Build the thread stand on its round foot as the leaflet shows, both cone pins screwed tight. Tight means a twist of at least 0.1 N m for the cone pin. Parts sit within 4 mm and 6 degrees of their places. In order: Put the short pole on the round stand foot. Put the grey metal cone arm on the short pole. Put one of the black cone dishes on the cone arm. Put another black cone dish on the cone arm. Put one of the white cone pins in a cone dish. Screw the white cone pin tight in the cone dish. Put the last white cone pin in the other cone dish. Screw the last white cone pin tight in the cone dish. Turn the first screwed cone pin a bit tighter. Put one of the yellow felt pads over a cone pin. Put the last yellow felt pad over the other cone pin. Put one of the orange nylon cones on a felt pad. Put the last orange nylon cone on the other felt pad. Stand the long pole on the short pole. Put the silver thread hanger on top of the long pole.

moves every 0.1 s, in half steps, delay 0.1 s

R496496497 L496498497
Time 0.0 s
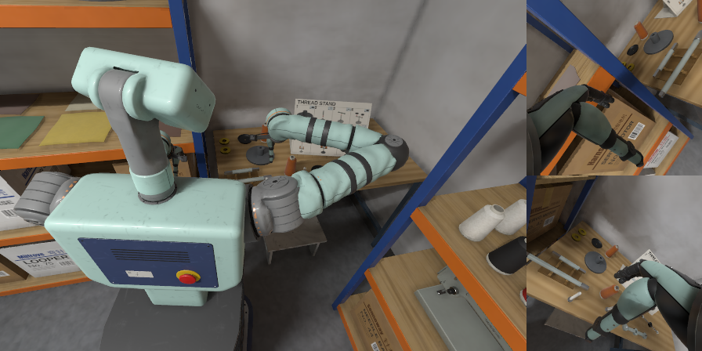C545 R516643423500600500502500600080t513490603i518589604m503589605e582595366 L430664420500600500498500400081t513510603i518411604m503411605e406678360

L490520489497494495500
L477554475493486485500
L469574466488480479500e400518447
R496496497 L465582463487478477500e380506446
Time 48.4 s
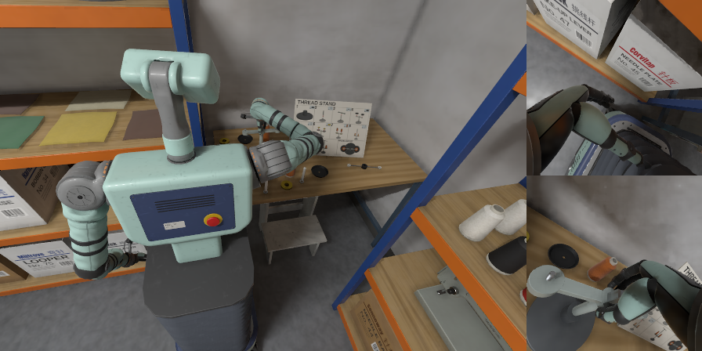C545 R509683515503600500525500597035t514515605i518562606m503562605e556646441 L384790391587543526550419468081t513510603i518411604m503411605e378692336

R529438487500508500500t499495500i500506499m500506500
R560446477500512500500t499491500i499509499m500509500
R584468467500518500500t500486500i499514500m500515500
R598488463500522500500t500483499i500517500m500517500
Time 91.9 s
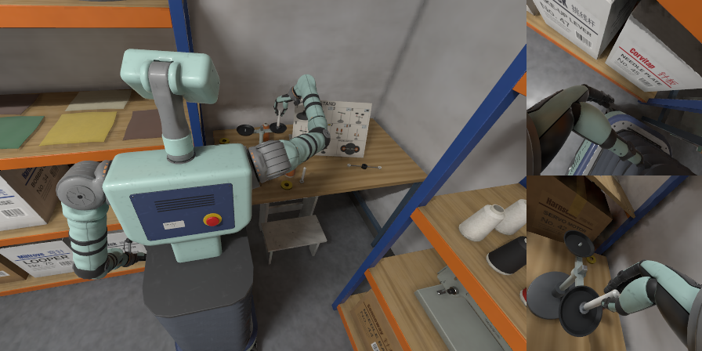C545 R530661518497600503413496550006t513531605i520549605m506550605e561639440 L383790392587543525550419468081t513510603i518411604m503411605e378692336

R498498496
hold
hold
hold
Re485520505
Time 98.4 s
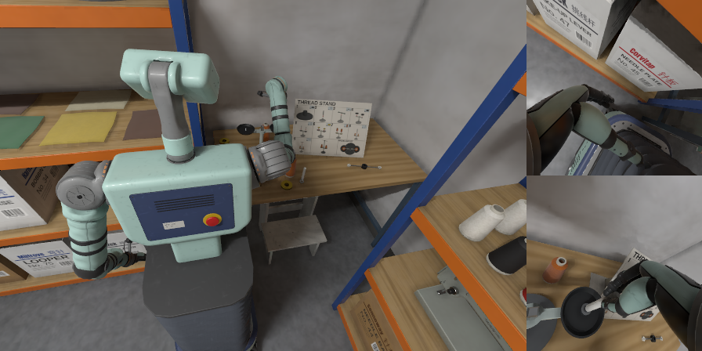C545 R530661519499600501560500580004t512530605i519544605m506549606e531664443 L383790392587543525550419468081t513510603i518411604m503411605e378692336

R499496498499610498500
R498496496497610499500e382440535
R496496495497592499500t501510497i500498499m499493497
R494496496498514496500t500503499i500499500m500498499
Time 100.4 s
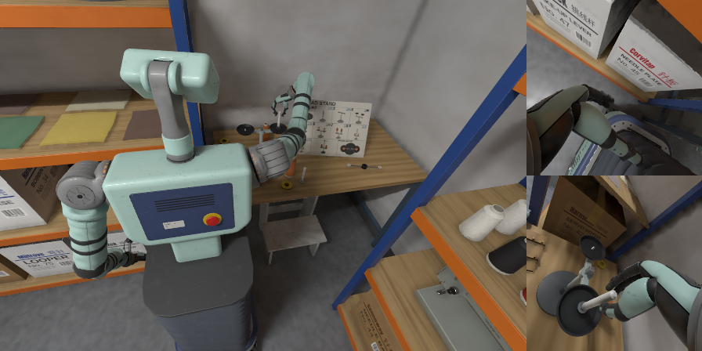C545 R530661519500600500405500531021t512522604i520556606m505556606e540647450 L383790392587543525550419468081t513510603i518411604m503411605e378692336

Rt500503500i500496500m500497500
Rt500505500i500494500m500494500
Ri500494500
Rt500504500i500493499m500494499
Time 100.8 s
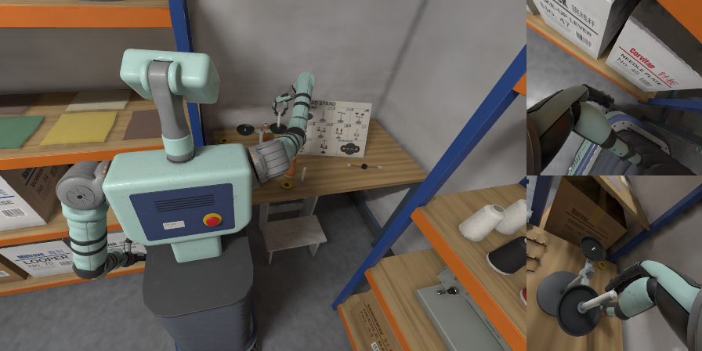C545 R530661519500600501405500531014t513526604i520551606m505552606e540647450 L383790392587543525550419468081t513510603i518411604m503411605e378692336

Rt500499500i500493500m500494500
Rt500499500i500497500m500495500
R500496496500508500500i500500499m500495500
R501496497499546498500t501504499i500496499m500499499
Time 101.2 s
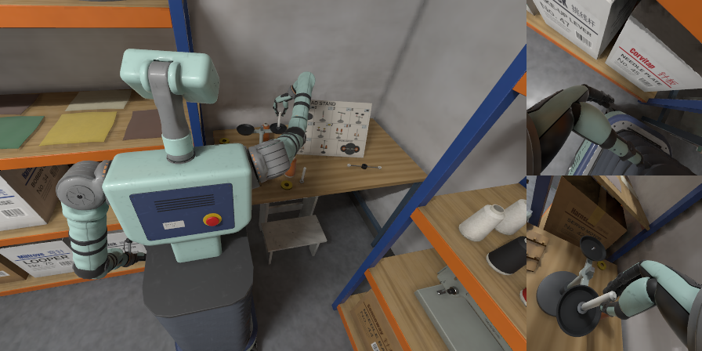C545 R530661519500600501405500532009t512525605i520547606m505546606e540647450 L383790392587543525550419468081t513510603i518411604m503411605e378692336

R499498498500588500500t501508498i499494498m500499498e502566466
R500496496501604502500t501511497i499492498m500498498
R500496496501608502500t502512497m500497499e494556468
R497498499500608500500i498492497
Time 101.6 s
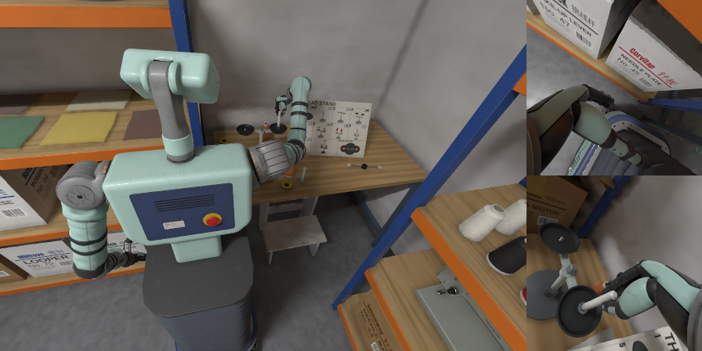C545 R530661518500600500444500583004t510528604i521546606m505544604e541658443 L383790392587543525550419468081t513510603i518411604m503411605e378692336

R497498499500608500500t505510497m500498499e473530490
R497498499500608500500i497491497
R499498498500608500500
R499498498500608500500
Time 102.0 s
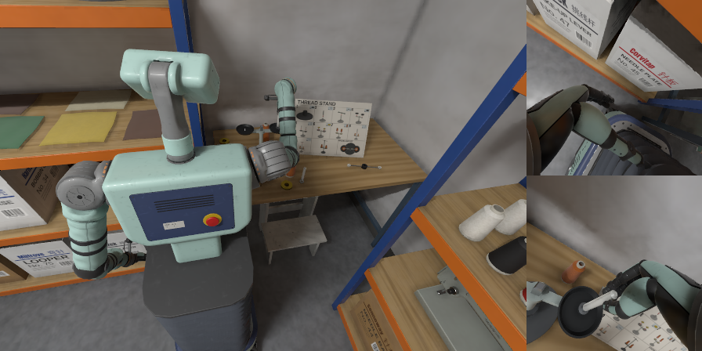C545 R530661518499600500523500597003t510529604i521546606m505543604e535665441 L383790392587543525550419468081t513510603i518411604m503411605e378692336

R497498499499608498500
R496498497499608498500
R496498497497610499500t507509497i497491496
R499498498497608499500
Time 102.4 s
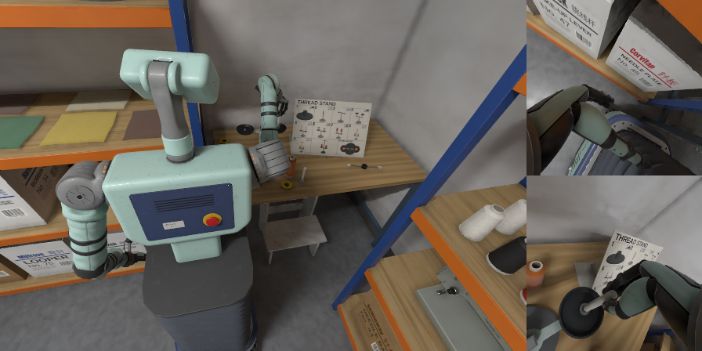C545 R530661519498600501588501548003t510529604i521546606m505543604e516663447 L383790392587543525550419468081t513510603i518411604m503411605e378692336

R498496496496600497500
R496496495498560496500
R495496498498520496500
hold
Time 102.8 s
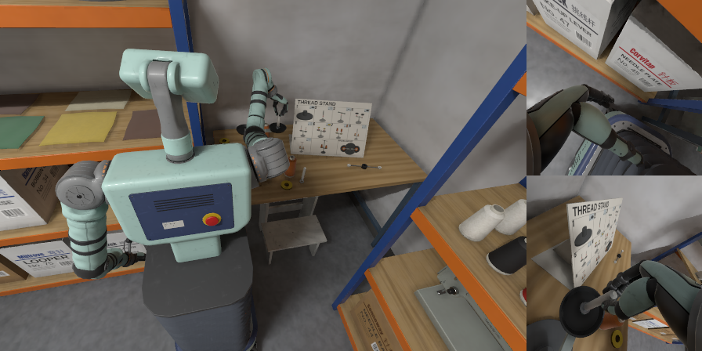C545 R530661519500600501600500492004t512528604i521546606m505542603e501650453 L383790392587543525550419468081t513510603i518411604m503411605e378692336

hold
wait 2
R501498497
hold
hold
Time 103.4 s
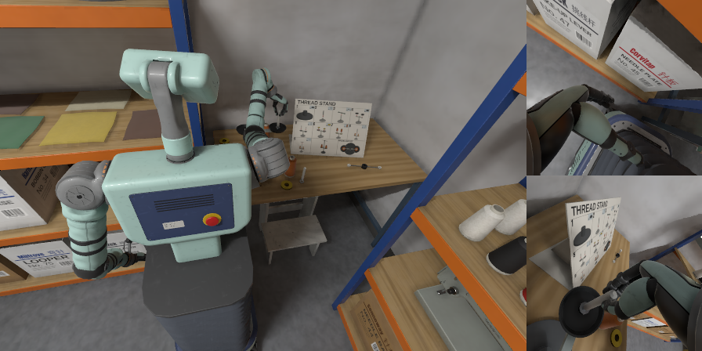C545 R530661518501600500600500492004t512528604i521546606m505542603e500650453 L383790392587543525550419468081t513510603i518411604m503411605e378692336

R502498499501454502500t504508499i498493498
R502498499500408500500t501503499i499498499
R503498496500392500500t499500500i500500499m500501500
R503498496500390500500t499499499i500500499m500502500e589550469
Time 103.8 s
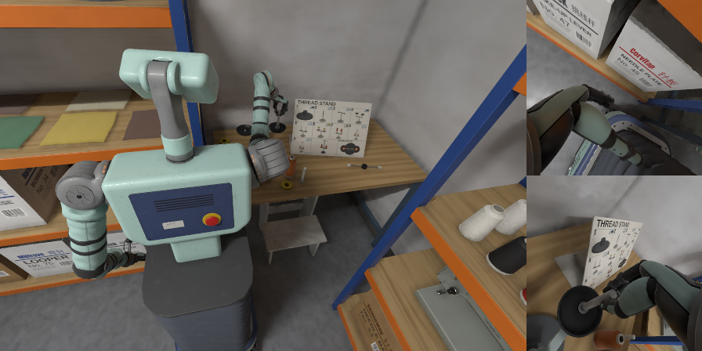C545 R530661519500600500594500535005t513527604i521548606m505542603e506658450 L383790392587543525550419468081t513510603i518411604m503411605e378692336

R501498497500390500500t499498500i500501500m500503501
R499498498500390500500t499497500i500502500m500504501e594518474
R501496497499392503500t500494500i500506500m500508501
R501496497499390503500i499508499m500510501
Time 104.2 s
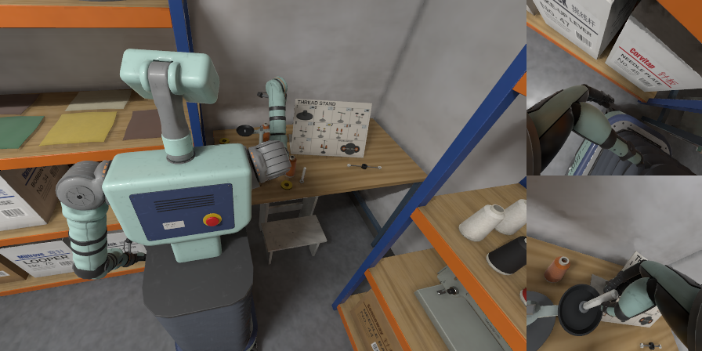C545 R530661519501600500537500593010t512525604i521550606m505546604e525666443 L383790392587543525550419468081t513510603i518411604m503411605e378692336

R501496497501390502500t501498500i499506499m500508501
R501496497501392502500t501501501m500505501
R502494499501390502500e525460519
R502494499501390502500t500501500
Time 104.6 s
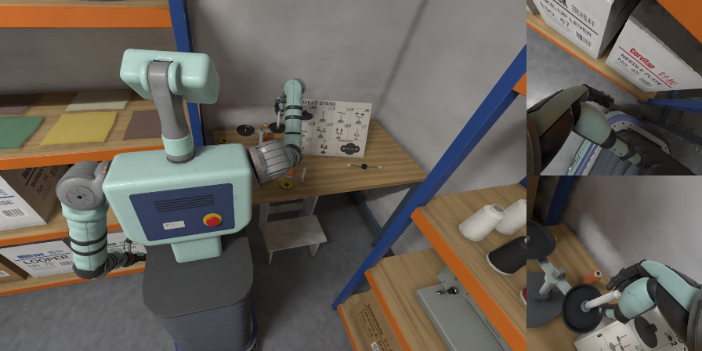C545 R530661518501600500457501590021t513522605i520557605m505555605e538663441 L383790392587543526550419468081t513510603i518411604m503411605e378692336

R501496497501392502500i500499500m500501500
R501494497501400502500e494426540
R501494497501438502500
R498494496500480500500
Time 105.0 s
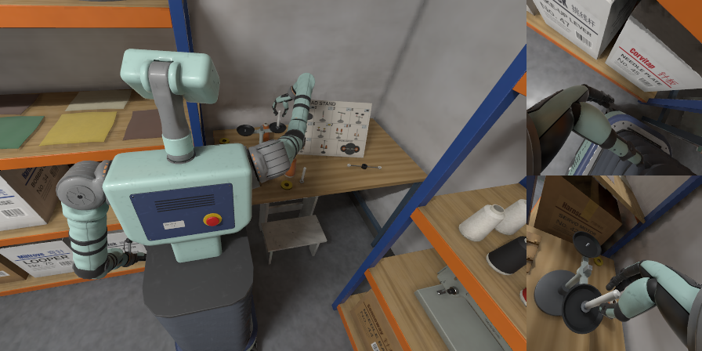C545 R530661519500600501406499534021t513522604i520556605m505556605e539649449 L383790392587543525550419468081t513510603i518411604m503411605e378692336

hold
Rt500502500i500498500m500498500
Rt500505500i500496500m500496500
Rm500496500
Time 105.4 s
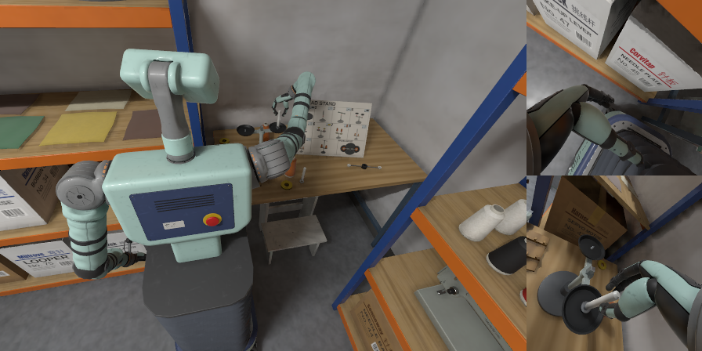C545 R530661518500600500405500531019t513523604i520555605m505555605e539647450 L383790392587543525550419468081t513510603i518411604m503411605e378692336

Rt500504500i500496500m500495500
Rt500504500i500496500m500495500
R499496498t500504500i500496500m500495500
Rt500501500i500496500m500499500
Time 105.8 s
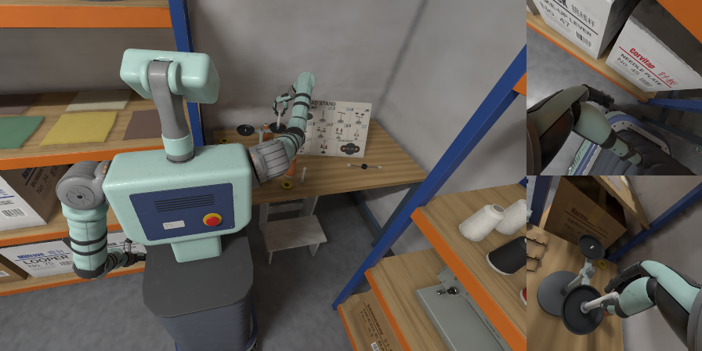C545 R530661519500600500405500531009t513528605i520550605m505550605e539647450 L383790392587543525550419468081t513510603i518411604m503411605e378692336

Rt500499500i500496500m500501500
R499498498500506500500i500495500
R499498498500546500500i500495500
R500498496500588500500t500506499i500499500m500497499e504568465
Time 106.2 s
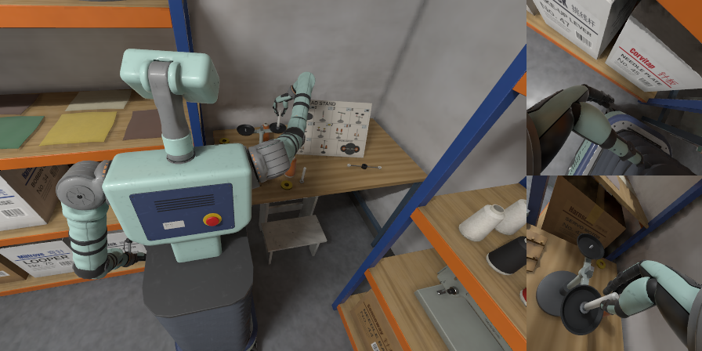C545 R530661519500600500407500538009t513527605i520546606m505550606e539647450 L383790392587543525550419468081t513510603i518411604m503411605e378692336

R500496496500604500500t501510497i499499498m500495498
R501496497500608500500t501510497e492556468
R499498498500608500500i499499499m500495498
R497498499501608502500t501509497i499497499m499494497e473532488
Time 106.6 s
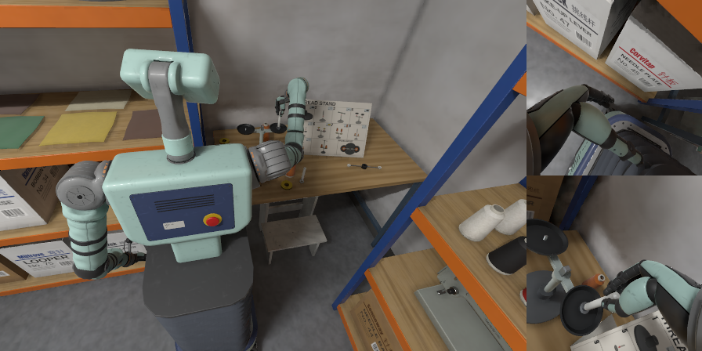C545 R530661518500600499462501593005t513530604i520545604m506550606e539661442 L383790392587543526550419468081t513510603i518411604m503411605e378692336

R499496498503606501500t501509497m499493497
R499496498500608500500
R499496498499608498500
R499498498499608498500
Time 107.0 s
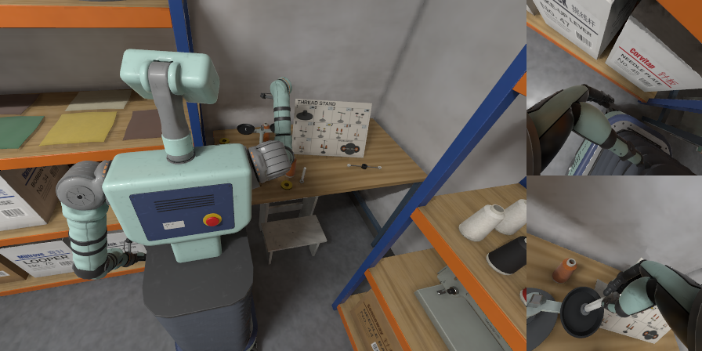C545 R530661519499600500543500590004t513530604i519545605m505550605e530666442 L383790392587543525550419468081t513510603i518411604m503411605e378692336

R498498496497608499500
R498496496497608499500
R499496498496608497500
R497498499496592497500t501507498i500498499m500495498
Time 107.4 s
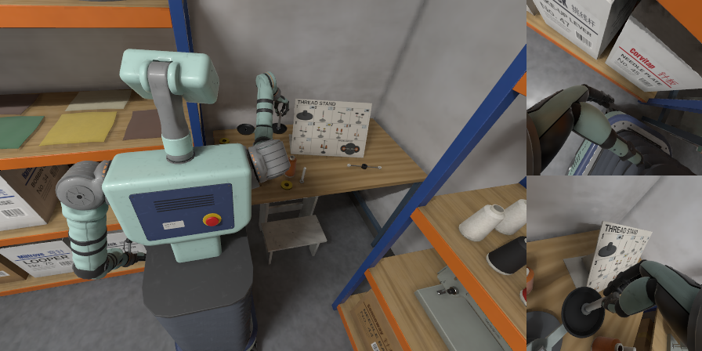C545 R530661519498600501596501529004t513530604i519545605m505550605e510660449 L383790392587543525550419468081t513510603i518411604m503411605e378692336

R496496497498516496500t500502500i500499500m500498500e494488505
R498496496499434498500t500499500i500501500m500501500
R503498496500396500500t500499500i500502500
R501498497499388498500t499498500i500502500m500502500e593550468
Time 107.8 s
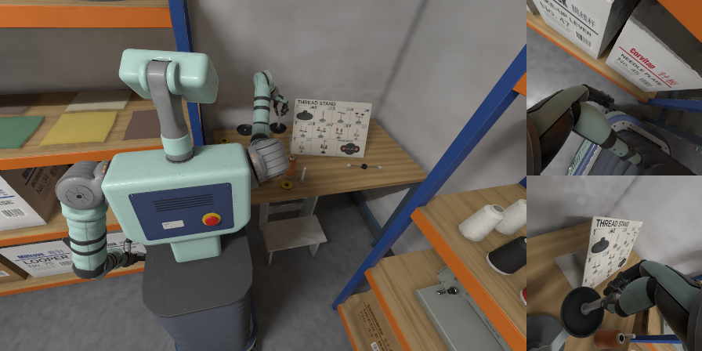C545 R530661519500600501594500534006t514529604i520546605m505550606e507658450 L383790392587543525549419468081t513510603i518411604m503411605e378692336

R501500497499388498500t499498500i500503500m500503500
R501500497498388501500t499495500i500507501m500506500
R499498498498388501500t500495500i500508501m500504500
R499496498498388501500
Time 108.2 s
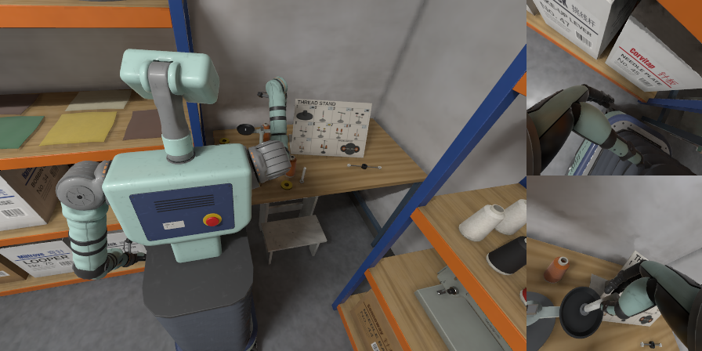C545 R530661519501600500538499593015t512525604i520551605m505555606e526666443 L383790392587543525550419468081t513510603i518411604m503411605e378692336

R501496497498388501500
R504496498499388503500i500502500
R502496499501390502500
R499496498501390502500
